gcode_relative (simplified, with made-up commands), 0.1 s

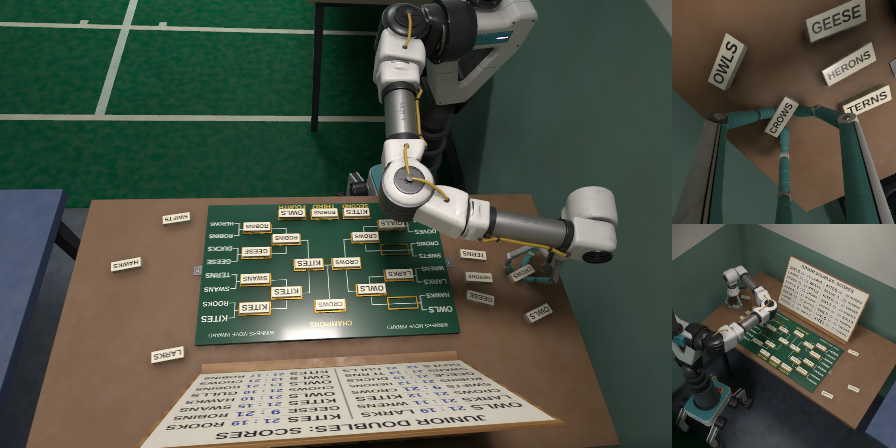R 549 28 816, 0 0 -100, -97 -24 0, 32, tips 0 -22 200, 20 12 200, -19 12 200. Base. Camera 825 -595 1743, -47 18 -87, 24 97 8

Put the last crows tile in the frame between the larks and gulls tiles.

G91 G1 X0.0 Y0.0 Z0.0 A0.0 B0.0 C0.0 S14.4
M100 (thumb) 0.0 -4.8 -0.5
M100 (index) 6.1 3.1 -0.7
M100 (middle) -4.9 1.4 -0.6
